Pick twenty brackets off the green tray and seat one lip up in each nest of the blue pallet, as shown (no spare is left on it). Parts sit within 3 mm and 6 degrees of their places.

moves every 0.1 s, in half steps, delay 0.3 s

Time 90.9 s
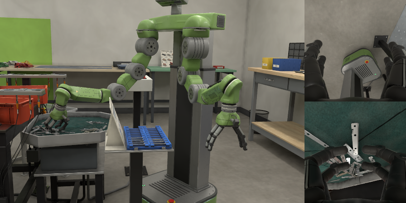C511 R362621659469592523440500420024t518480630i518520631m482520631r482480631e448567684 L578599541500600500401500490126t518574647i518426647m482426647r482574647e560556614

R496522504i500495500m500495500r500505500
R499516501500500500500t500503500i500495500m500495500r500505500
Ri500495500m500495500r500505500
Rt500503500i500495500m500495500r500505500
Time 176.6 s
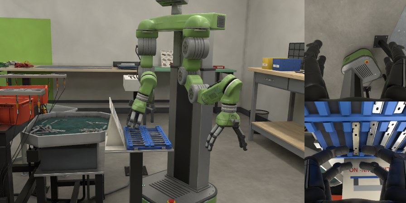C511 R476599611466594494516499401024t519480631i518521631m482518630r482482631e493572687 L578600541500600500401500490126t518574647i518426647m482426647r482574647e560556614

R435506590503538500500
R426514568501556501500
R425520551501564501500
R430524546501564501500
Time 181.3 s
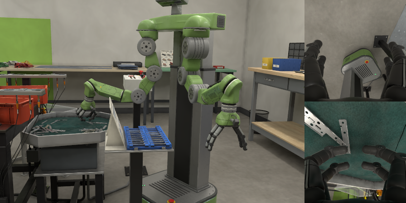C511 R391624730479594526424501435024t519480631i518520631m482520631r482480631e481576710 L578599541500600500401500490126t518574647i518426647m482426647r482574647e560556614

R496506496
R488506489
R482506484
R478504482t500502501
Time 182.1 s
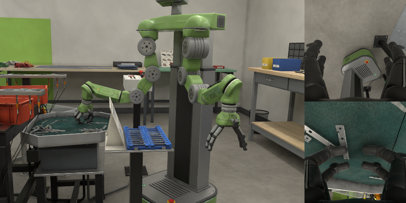C511 R387626726479594526424501435025t519479630i518520631m482520631r482480631e478576710 L578599541500600500401500490126t518574647i518426647m482426647r482574647e560556614

R519476509
R524478512t501499500
R520486511
R513494507t501499499
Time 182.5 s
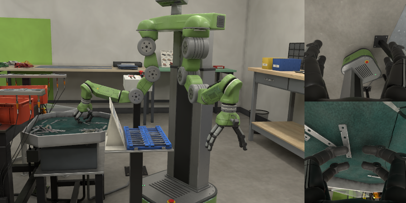C511 R388624726478594526424500435023t518481631i518520631m482520631r482480631e477576709 L578599541500600500401500490126t518574647i518426647m482426647r482574647e560556614

hold
hold
hold
R497516503500498500500t500505500i500495500m500495500r500505500
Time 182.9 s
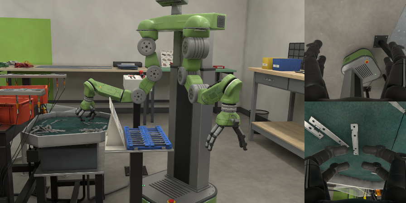C511 R391622727478594526424500435024t519480631i518520631m482520631r482480631e480576710 L578599541500600500401500490126t518574647i518426647m482426647r482574647e560556614

R495530506500494500500
R496528504i500495500m500495500r500505500
R499518501t500503500i500495500m500495500r500505500
Ri500495500m500495500r500505500
R501506501t500502501i500495500m500495500r500505500
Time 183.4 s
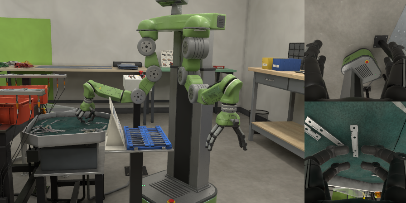C511 R390625728478594526425501434017t519483630i518517631m482517631r482483631e480577710 L578599541500600500401500490126t518574647i518426647m482426647r482574647e560556614

Rt500502501i500495500m500495500r500505500
Rt500503501i500495501m500495500r500505500
Rt500498501i500501500m500495500r500506500
Rt499500500i500499499m500499499r500501499
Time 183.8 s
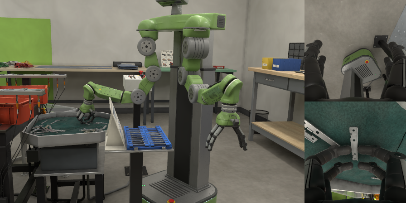C511 R390627728478594526425500433007t519487630i518511630m482511631r482489631e480577710 L578600541500600500401500490126t518574647i518426647m482426647r482574647e560556614

Rt500502498i500496497m500497497r500503497
R503502503t500503499i500494498m500496497r500504496
R503496503t500504499i500493498m500495497r500505497
R501488501i500492497m500495497r500505497
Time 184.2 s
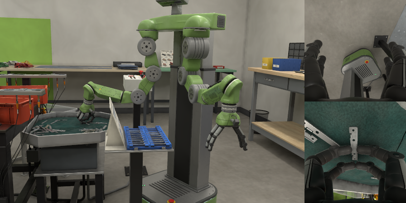C511 R390627728478594525425500433007t518487630i518510630m482507631r482493631e480577710 L578600541500600500401500490126t518574647i518426647m482426647r482574647e560556614

R501472501t500506497i500491496m500494497r500507497
R501464501t500505497i500493497m500495498r500505498
R500472500t500504497i500496498m500498499r500503499
Rt500504498
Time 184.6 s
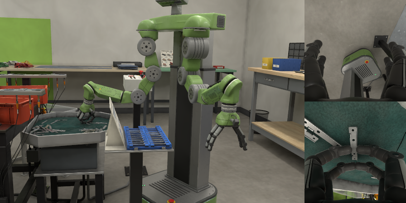C511 R390625728478594526425500433006t518487631i518509631m482506629r482494629e480577710 L578599541500600500401500490126t518574647i518426647m482426647r482574647e560556614

hold
Rm500497499
R501496499
R494482483500498500500
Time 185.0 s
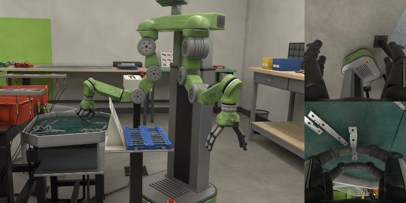C511 R390621728478594526425500433006t518487631i518510631m482507630r482494630e480576710 L578599541500600500401500490126t518574647i518426647m482426647r482574647e560556614

R487470461500494500500
R487466425500488500500
R492470391499484501500
R502476371499480501500
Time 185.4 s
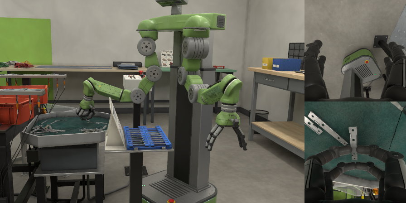C511 R390619726478594525426500433006t518487631i518510631m482507630r482494630e479576710 L578599541500600500401500490126t518574647i518426647m482426647r482574647e560556614

R515486366500476500500t500504497i500495497m500496498
R526494366499474499500t500505497i500494497m500495498r500504498
R533498367499472499500i500493496m500494497r500505497
R540498368497470500500t500506497i500492496r500506497
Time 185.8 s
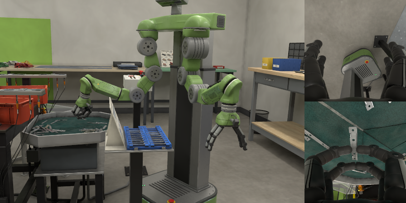C511 R388613706474594523434500425006t518487631i518510631m482507630r482494630e477574706 L578599541500600500401500490126t518574647i518426647m482426647r482574647e560556614

R550500372497468500500t500507496i500491495m500493496r500507496
R562500377497468500500e514496483
R573496383499468499500e516494485
R587484398499468499500
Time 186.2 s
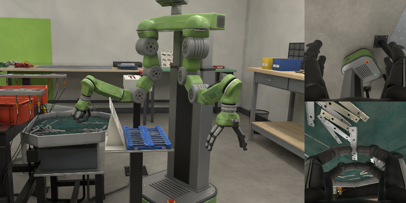C511 R394613677470594518449501414006t518488631i518510631m482506630r482494630e478574702 L578599541500600500401500490126t518574647i518426647m482426647r482574647e560556614

R599472414497468500500
R612460441497470500500
R622452463499472499500
R629458478500472497500
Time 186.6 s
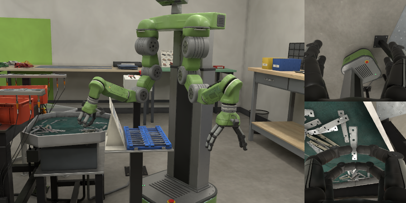C511 R409611653467594511470501405006t518488631i518510631m482506630r482494630e481573699 L578599541500600500401500490126t518574647i518426647m482426647r482574647e560556614

R634470485500472497500
R637480488500474497500
R637484485500476497500
R632484470500478497500
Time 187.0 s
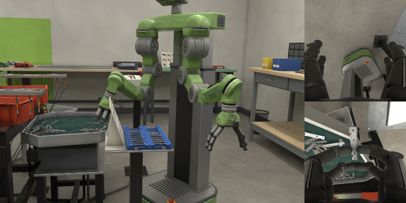C511 R434602642465594503491500400006t518488631i518510631m482506630r482494630e489571704 L578600541500600500401500490126t518574647i518426647m482426647r482574647e560556614

R624486452500482497500
R619492433500488497500
R613496422
R607500420
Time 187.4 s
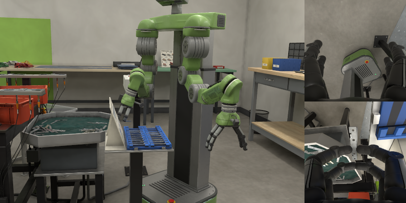C511 R462598638465594497509500400006t518488631i518510631m482506630r482494630e492569710 L578599541500600500401500490126t518574647i518426647m482426647r482574647e560556614

R598504424
R577516441
R552526461
R528528482
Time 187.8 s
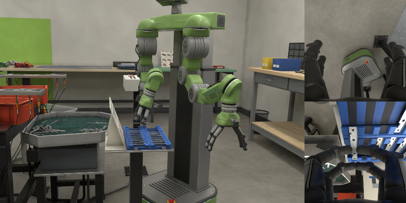C511 R485598622465594496514501401006t518488631i518510631m482506630r482494630e494566696 L578600541500600500401500490126t518574647i518426647m482426647r482574647e560556614

R511522494
R503512500t500506496i499492496m500494497r500506497
R500504500t500504497i499495498m500497499r500503499
Ri499496498m500498499
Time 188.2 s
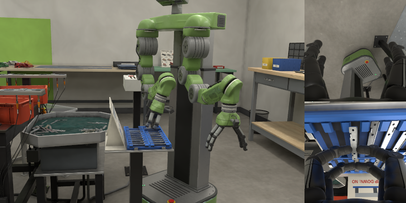C511 R497602613465594496514501401006t518488631i518510631m482506630r482494630e499567686 L578600541500600500401500490126t518574647i518426647m482426647r482574647e560556614

Ri499496498
Rt500503498i499496498r500502499
Rt500501499i500499499m500499499r500501499
R500496503t500499500i500501500m500500499r500499500
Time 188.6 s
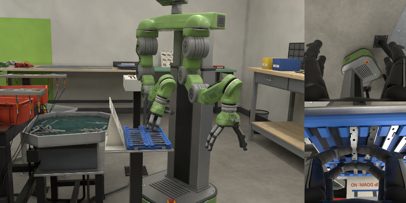C511 R498604612466594495514500401006t518488631i518510632m482506630r482494630e499569685 L578600541500600500401500490126t518574647i518426647m482426647r482574647e560556614

Rt500498500m500501500r500499500
R500496503t500497500i500502500m500502500r500498500e499490501 Le500502500
R499496501t500494500i500506500m500508500r500491500e499488501 Le500504500
R497492503t500492500i500509499m500512500r500488500
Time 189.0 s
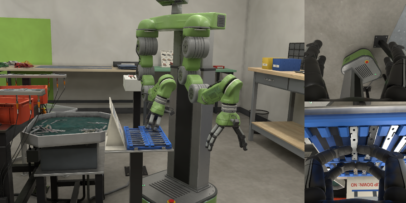C511 R498604612466594495514500401006t518488631i518510631m482507630r482493630e499568686 L578600541500600500401500490126t518574647i518426647m482426647r482574647e560556614

R488480510t500495500r500489500
R473466524
R442472547
R415484568
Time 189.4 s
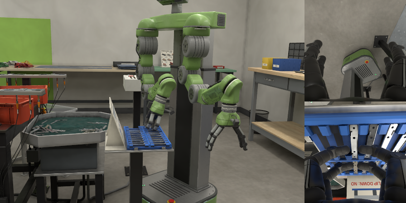C511 R498603612466594495514500401017t518482631i518515631m482513630r482486631e499567686 L578600541500600500401500490126t518574647i518426647m482426647r482574647e560556614

R400494582
R394498582
R390506578
R386510566
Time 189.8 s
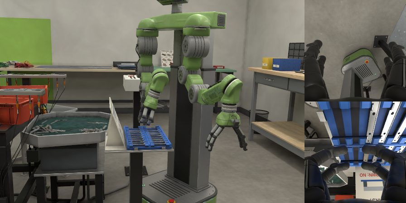C511 R487598621467594495514500401024t518480631i518520631m482520630r482480631e494566695 L578600541500600500401500490126t518574647i518426647m482426647r482574647e560556614

R378508537501498501500
R371504506500492503500
R368502484499472504500
R367502475499452504500
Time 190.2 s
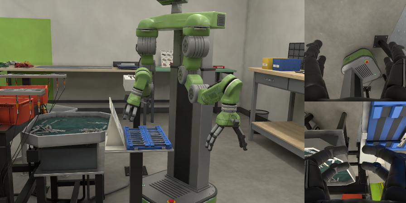C511 R461598638467594495515499401024t518480631i518520631m482520630r482480631e492570711 L578599541500600500401500490126t518574647i518426647m482426647r482574647e560556614

R374512468496440504500
R383526468496436504500
R387540480496434504500
R394546503494432503500
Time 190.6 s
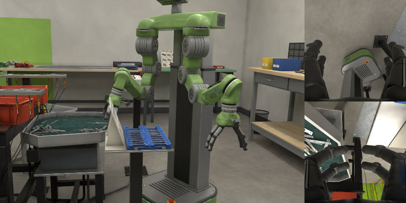C511 R437599635468594488533499406024t518480631i518520631m482520630r482480631e489571705 L578600541500600500401500490126t518574647i518426647m482426647r482574647e560556614

R414542540493432505500
R439532572493434505500
R465520593494434503500
R485514601494434503500
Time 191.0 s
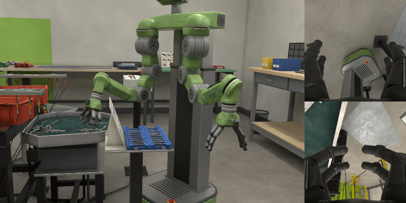C511 R414607630477594473572498431024t518480631i518520631m482520630r482480631e480573698 L578600541500600500401500490126t518574647i518426647m482426647r482574647e560556614

R502508603496434504500
R514504606497432503500
R521506610499432501500
R527510612499434501500
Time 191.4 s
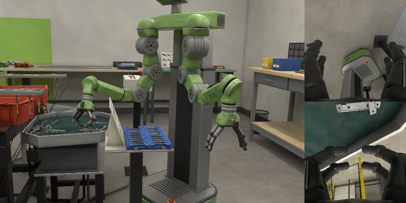C511 R406612647492592461596497473024t518480631i518520631m482520630r482480631e479573703 L578599541500600500401500490126t518574647i518426647m482426647r482574647e560556614

R535518612499440501500
R542526605499446501500
R538532574500462500500
R530532541501478499500
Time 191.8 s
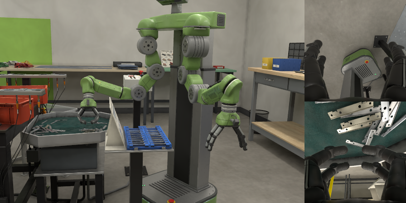C511 R410613670509591459598499521024t518480631i518520631m482520630r482480631e479570708 L578599541500600500401500490126t518574647i518426647m482426647r482574647e560556614

R518520516
hold
R501500501
hold
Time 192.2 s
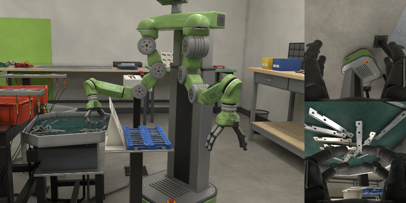C511 R418619686520590461588501547024t518480631i518520631m482520630r482480631e482568710 L578599541500600500401500490126t518574647i518426647m482426647r482574647e560556614

R501504501t500504500i500497500m500498500r500503500e499512499
R501516501501498501500t500506500i500495500m500495500r500505500
R501530501t500506500
R501526501i500495500m500495500r500505500
